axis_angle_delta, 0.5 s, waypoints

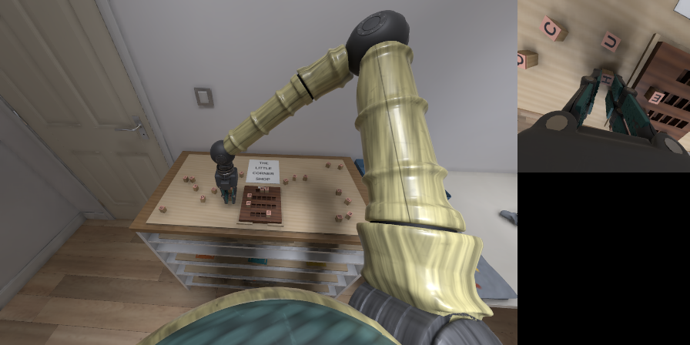R 633 -102 48, -1 0 -100, -37 -93 0, 19. Head -22 41. Camera 128 -32 620, 70 -28 -66, -37 -93 0

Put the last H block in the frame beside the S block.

position: -0.7 -0.5 3.4; rotation: 0.01 0.01 -1.00 4.9; gripper: 0.0
head: 0.2 0.0
